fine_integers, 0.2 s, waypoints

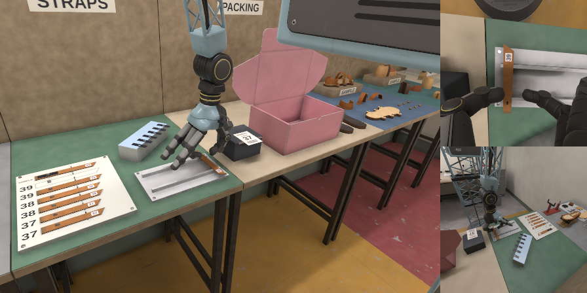R 583 -28 49, 1 6 -100, 11 99 6, 30, tips 0 -28 157, 30 123 159, 0 26 160, -30 125 157. Base. Camera 12 442 496, 64 -60 -49, -66 -75 5
58268,-2825,4910,1692,31337,903,3028,0,-2793,15730,3034,12293,15864,0,2565,16008,-3034,12472,15700,0,0,0

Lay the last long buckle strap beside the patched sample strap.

58226,-2700,4937,1649,31319,859,3053,0,-2823,15738,3034,12548,15616,0,2574,16000,-3034,12395,15697,1,0,-2
